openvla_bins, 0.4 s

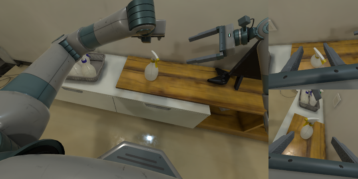R 280 -196 580, -74 6 67, 23 -91 33, 128. L 78 -249 558, 23 -21 95, 97 9 -21, 69. Camera 975, 0 -59 -80

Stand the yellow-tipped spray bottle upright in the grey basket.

128 128 128 128 128 128 255 147 141 145 127 102 122 138
